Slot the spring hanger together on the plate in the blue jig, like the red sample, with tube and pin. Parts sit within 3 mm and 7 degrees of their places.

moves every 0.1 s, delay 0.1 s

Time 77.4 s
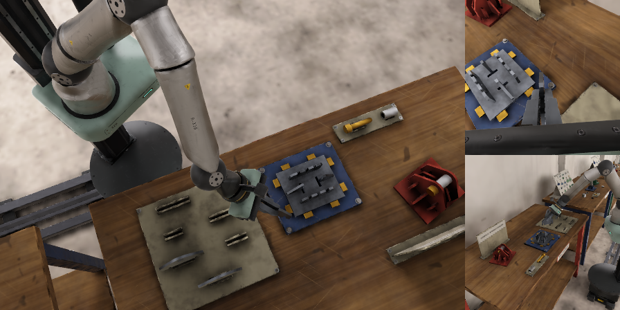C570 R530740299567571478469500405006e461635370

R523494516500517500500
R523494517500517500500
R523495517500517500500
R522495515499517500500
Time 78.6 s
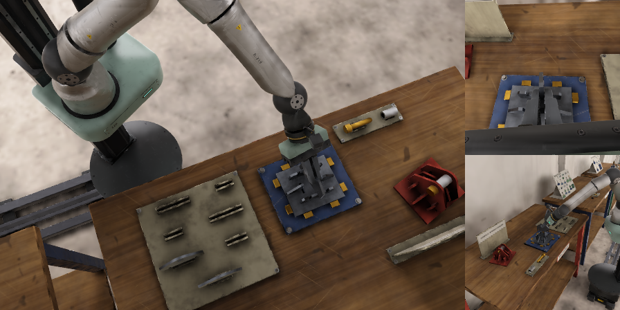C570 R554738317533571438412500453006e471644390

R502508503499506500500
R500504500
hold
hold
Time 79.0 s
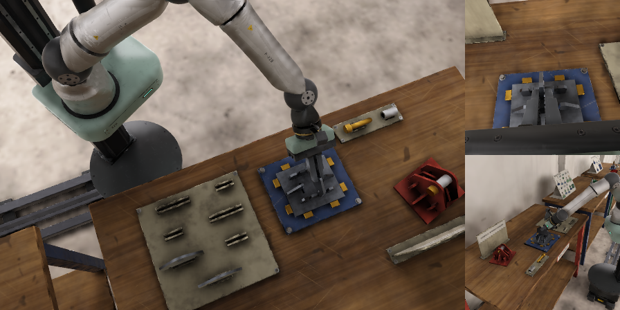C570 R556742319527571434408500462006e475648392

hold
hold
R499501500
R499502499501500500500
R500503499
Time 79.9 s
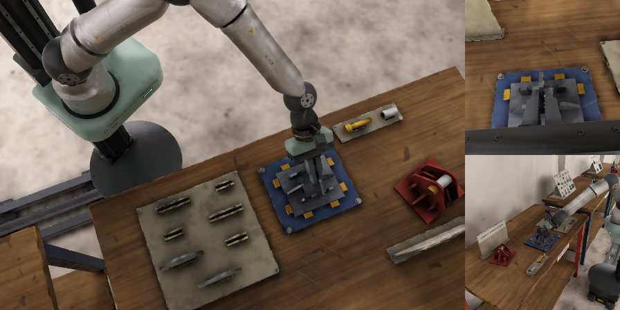C570 R556744319527571435408500461006e475649392

R500505500
R500505500
R500505500
R500505500
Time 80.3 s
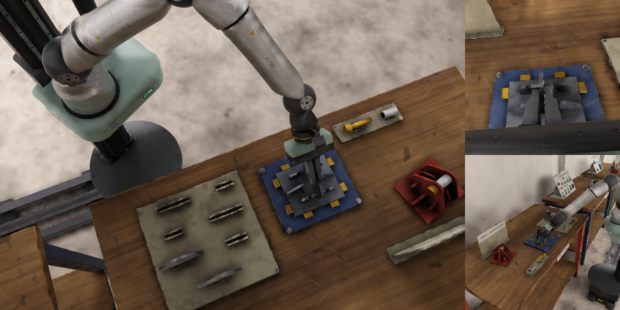C570 R556746319527571435408500461006e477651392

R500505500
R500505500
R499505500
R499504500
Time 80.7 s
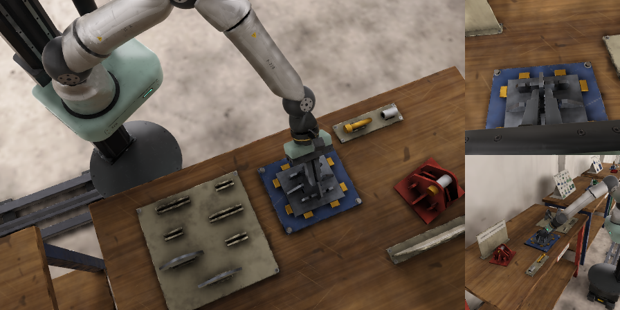C570 R556749319527571435408500461006e478653393

R500504500
R500505500
R500505500
hold
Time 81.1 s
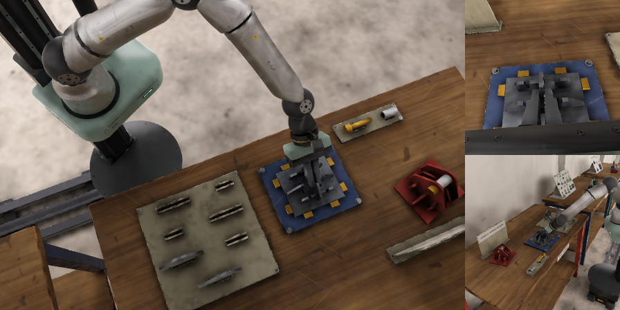C570 R556751319527571435408500461006e479654393

hold
R500501500500500500510
R500500500
hold
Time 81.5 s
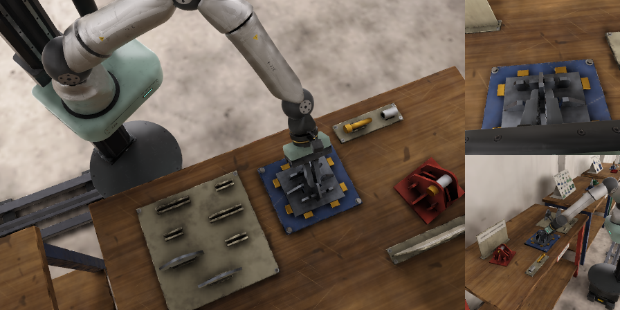C570 R556752319527571435408500461016e479655394

hold
hold
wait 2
R498493505
R496486509500500500512
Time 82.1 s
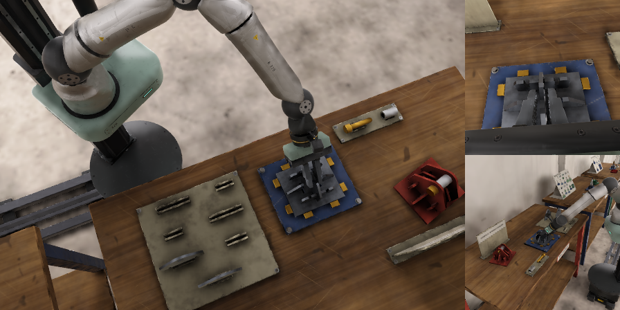C570 R556751319527571435408500461016e479654393

R496484509500499500500
R498485506500497500500
R496484500500496500500
R493485493500494500500
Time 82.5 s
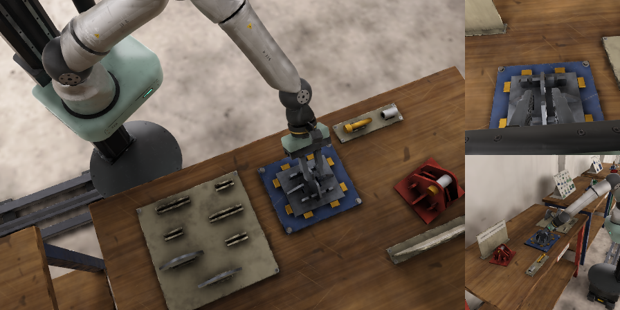C570 R554744322529571436409500458028e475649395

R488487487500491500500
R484490483500488500500
R482493480500485500500
R480496478500482500500
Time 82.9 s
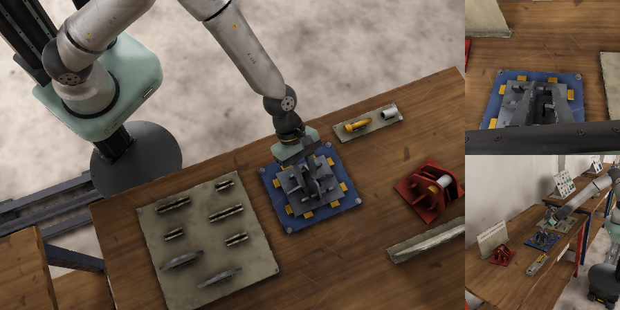C570 R549739316539571441417500445028e469642392

R476496475500481500500
R472497472500482500500
R470497470500482499500
R470497471500482499500e494494474
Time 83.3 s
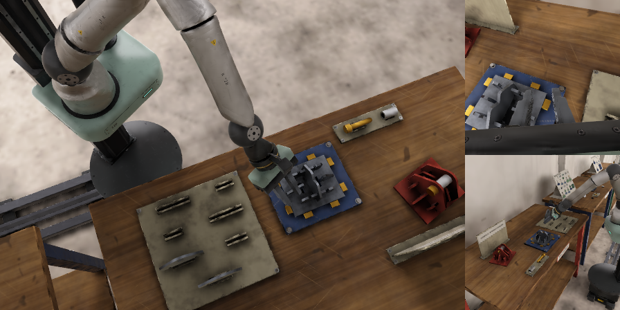C570 R537738304554571454436500424028e465638387

R469497471500482500500e492494466
R469497470500482500500
R470497471500481500500
R470497471500481500500
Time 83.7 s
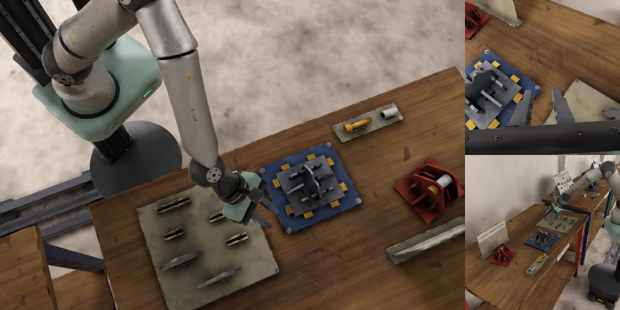C570 R524736291565570471460500409028e463636374

R469497471500482500500
R468497471500482500500
R468497471500482499500
R469498471501482499500e497517460
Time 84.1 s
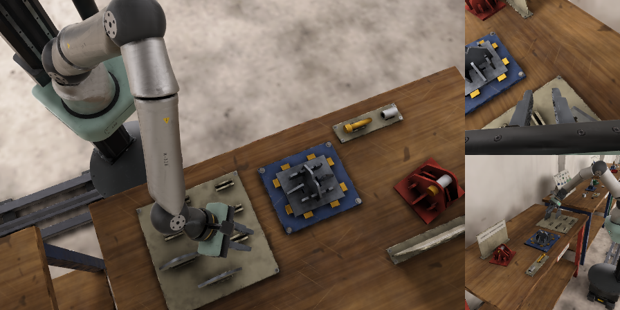C570 R510735278571570490487499401028e460638357

R470498472501482500500
R471498474500482500500
R475499479500482500500
R480501483500483500500
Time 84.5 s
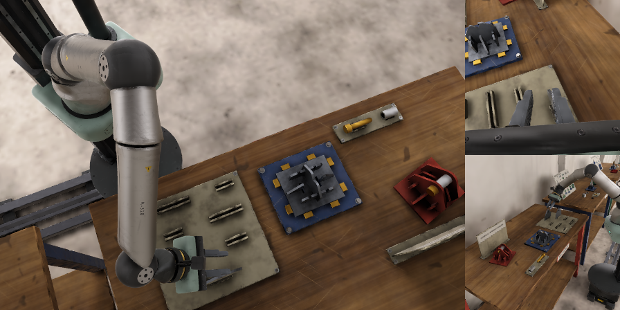C570 R496734265571570511515500401028e458646339

R482504484500486499500
R482506484500489499500
R486509488500492500500
R493511494500495500500
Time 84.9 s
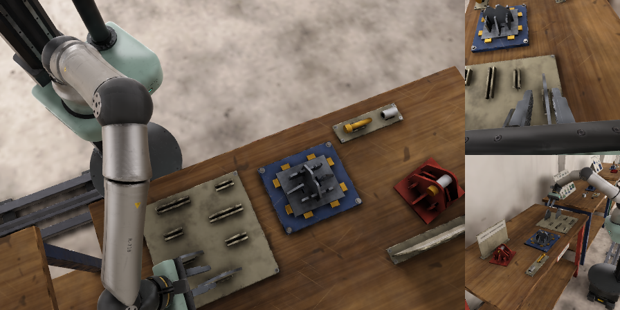C570 R488736258567570525535500406028e454654326

R497507498
R499502499500499500500
hold
hold
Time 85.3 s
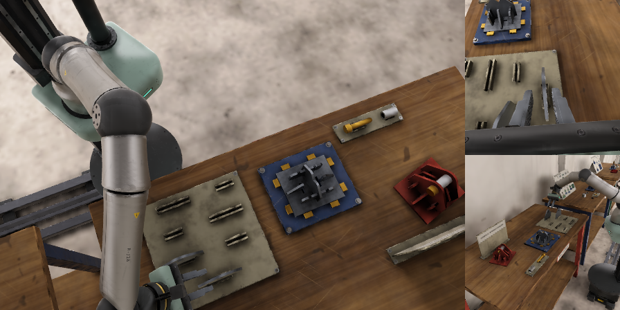C570 R487738257566570528539500408028e453658322

R504504501
R509509503500500500492
R513513504
R514515504
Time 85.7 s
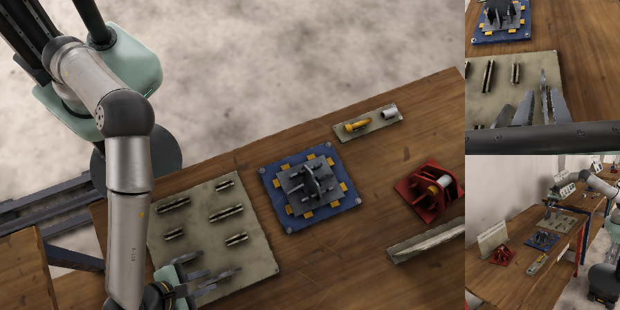C570 R490741258566570528539500408020e454659322

R513515504
R512513504
R510511504
R508508503e507506502
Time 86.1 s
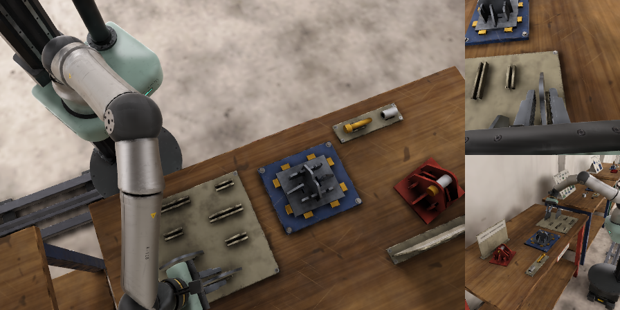C570 R495747260566570528539500408020e457662322

R504504501
R501501500
hold
R500500500500501500480
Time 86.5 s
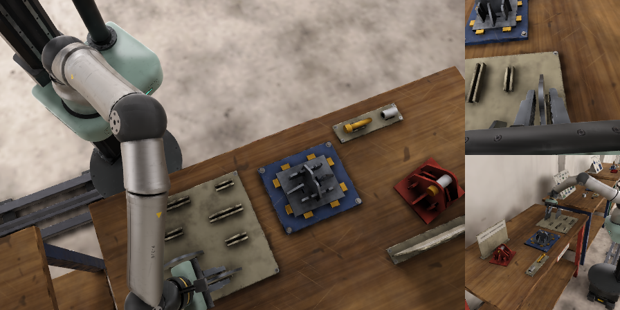C570 R497749261566570528539500408020e459663323

hold
hold
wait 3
R500494500
R500487500
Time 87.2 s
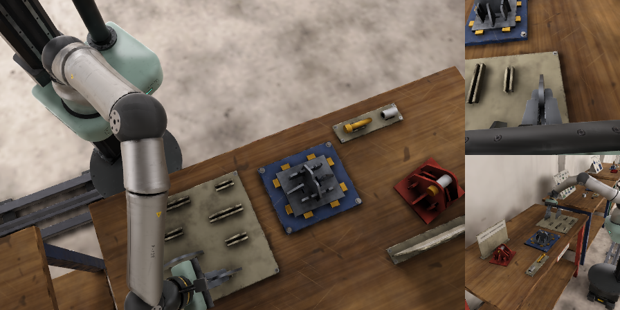C570 R497749261566570527538500407006e459663323

R500484500500501499500
R501483501500503499500
R506479504500507500500
R512474509500511500500
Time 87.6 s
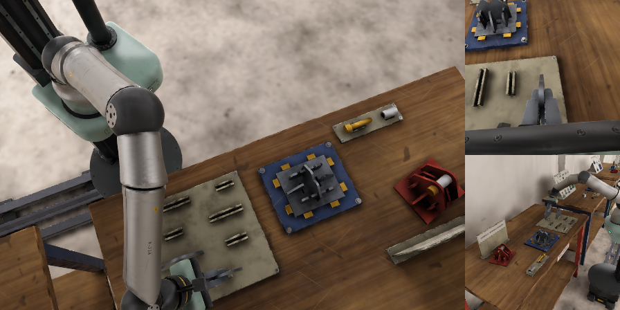C570 R497743261567569526536500407006e458659325

R516477513500514500500
R518483515500515500500
R522489517500516500500
R524492519500517500500
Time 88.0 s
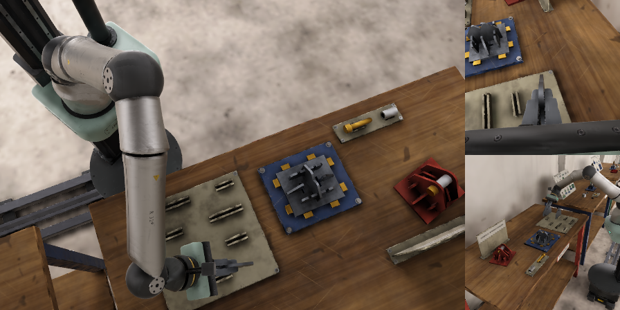C570 R504734266571569512516500401005e459648337

R527493523500518500500e507482540
R530493527500518500500e506484543
R532494529500517500500e503485542
R531494528500517500500
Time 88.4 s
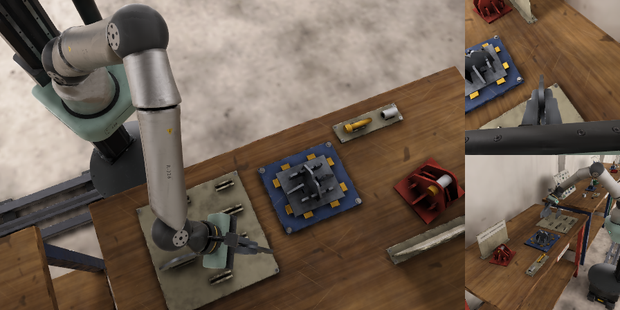C570 R516731276571569492489500401006e461640355

R531494528500517500500
R531494529500517500500
R531494529500518500500
R530494529500518500500
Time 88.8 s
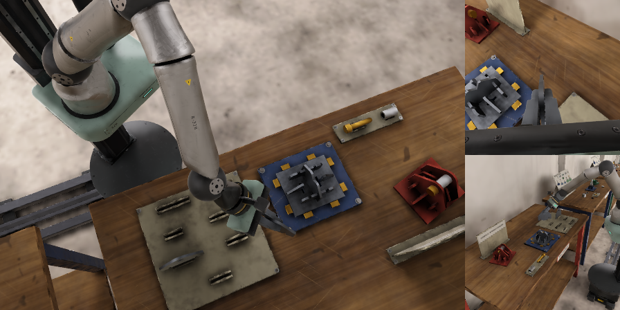C570 R530729289567570473463500407006e461635372

R529494527500516500500
R527495526500515500500e503501521
R524495523500514500500e509508527
R522496520500512499500e521522543
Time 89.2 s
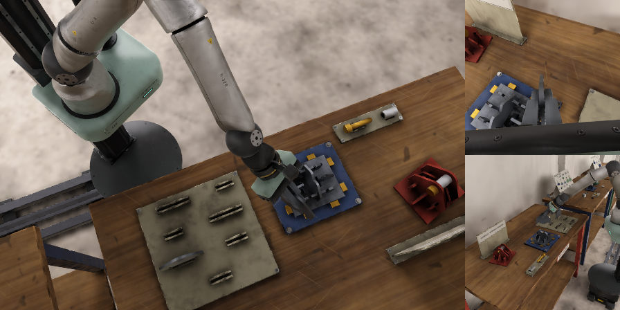C570 R542727301557570457440499420006e462634384

R520496518500511499500e528536556
R520496519500513499500
R520496520500516500500
R519498519500516500500
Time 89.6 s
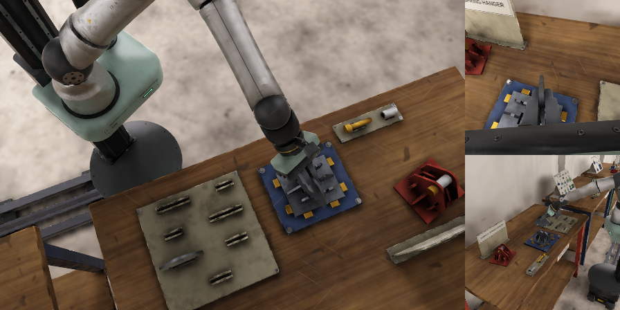C570 R552725310548570447426500433006e472649407

R515501516499515499500
R512506512499514499500
R513513513500512500500
R511516511500509500500
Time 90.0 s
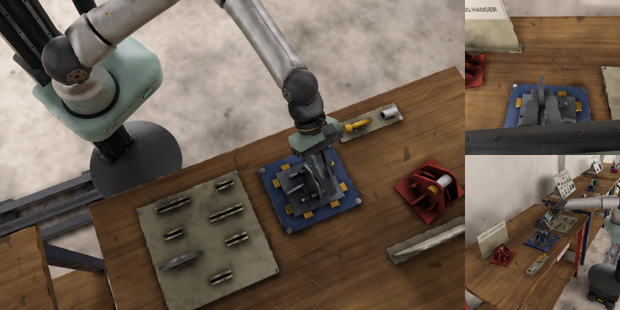C570 R559726317535570437413500451006e481673423

R505514506500507499500
R500510502500504499500
hold
hold
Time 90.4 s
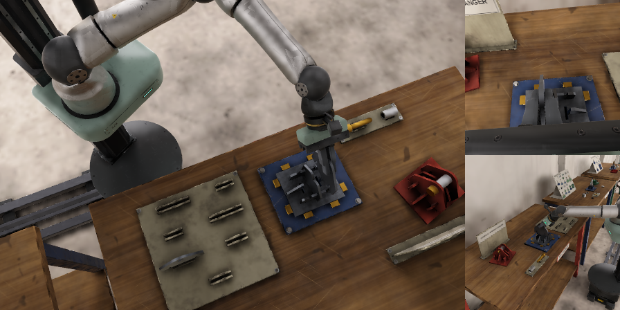C570 R562733321528570434408500461006e483685425

hold
R500499500
R500500499500501500500
R501501499
R501502499
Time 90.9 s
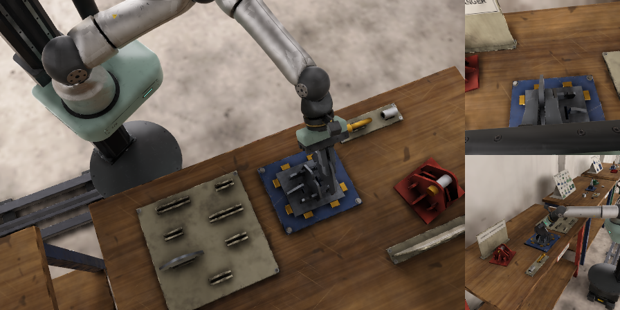C570 R562733320528570434408500462006e484685425

R500503500
R500504500
R500505500
R500505500
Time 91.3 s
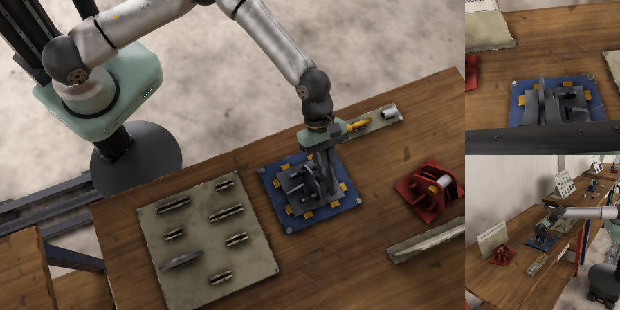C570 R562735320527570434408500462006e484686424

R499504500
R499504501
R500504501
R500504500
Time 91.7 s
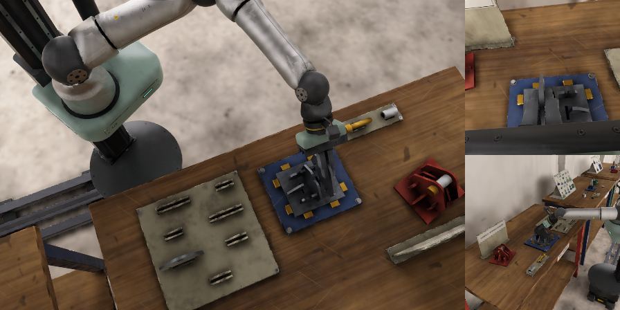C570 R562737320527570434408500462006e484687425

R500504500
R500504500
R500504500
R500504500
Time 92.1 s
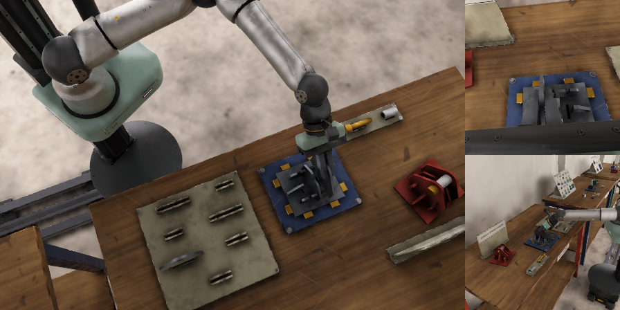C570 R562740320527570434408500462006e484689425

R499504501
R499504501
R500504500
R500504500
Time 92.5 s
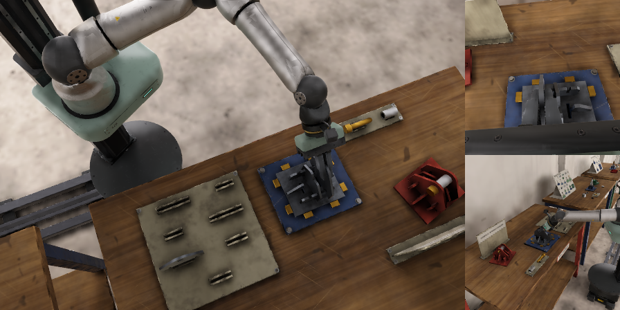C570 R562742320527570434408500462006e485690425

R500504500
R500504501
R500504500
R500504500
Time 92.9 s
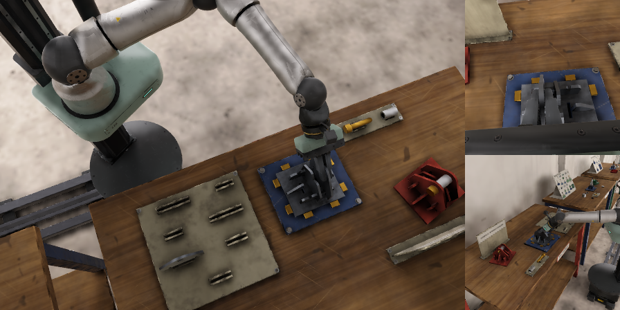C570 R562744320527570434408500462006e485691425

R499504500
R500504500
R500505500
R500503500
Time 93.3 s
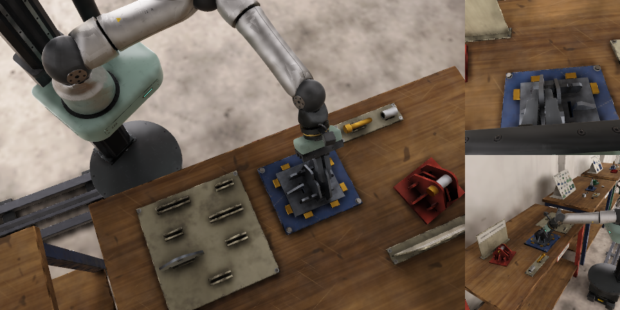C570 R562746320527570434408500462006e485692425

hold
hold
R500500500500500500510
R499500500500500500509
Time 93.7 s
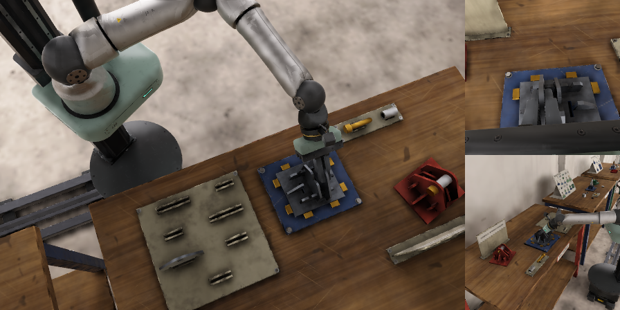C570 R562747320527570434408500462006e485692425

hold
hold
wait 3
R499493504
R497486508500500500513
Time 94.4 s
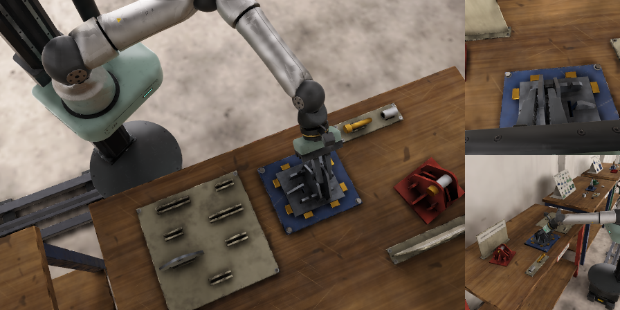C570 R562747320527570434408500462015e485692425

R496483509500499500500
R497484507500497500500
R497484503500496500500
R495484498500495500500
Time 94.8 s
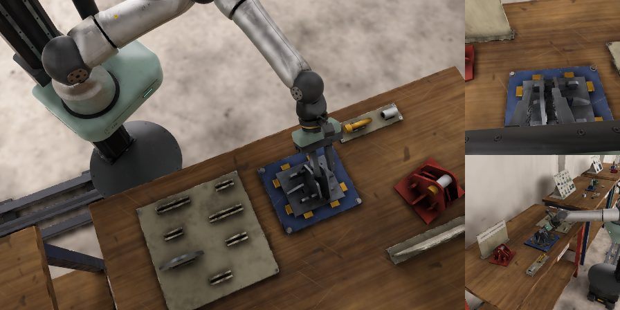C570 R561740324529570434408500460028e483687428

R488486492500493500500
R480488487500490501500
R477491485501487501500
R477496485501485500500
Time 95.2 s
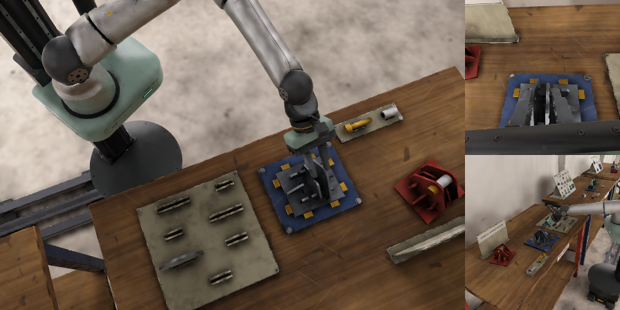C570 R555734320536570438414500450028e479673426

R480498488500488500500
R484499491500492500500
R487501493500493500500
R486500491500494500500e479465456
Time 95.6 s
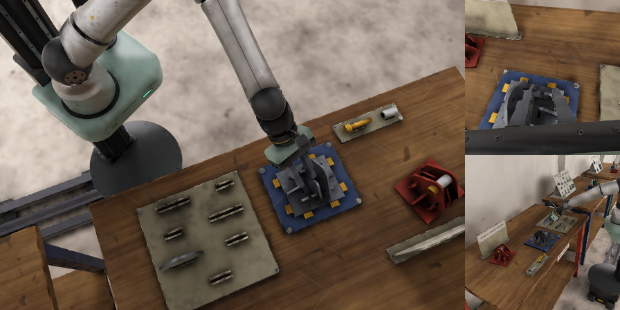C570 R547733315546570446424500435028e470648409

R486499492500494501500e483476467
R484500492500493502500e490488484
R473501484500488501500e500500499
R464500478500484500500e503503499
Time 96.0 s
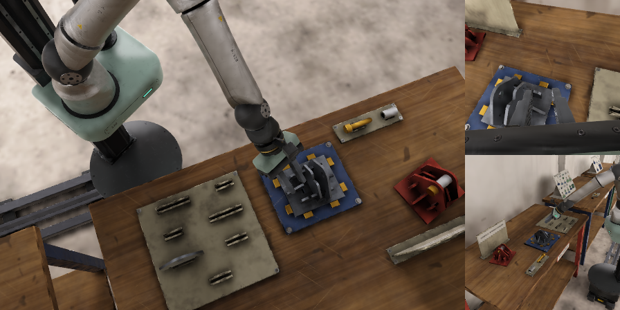C570 R540733311550571450430499428028e463636395

R460498475500483499500e501500487
R458499475500482500500e499496474
R459500476500482501500e497495467
R459500476501483501500e497497463
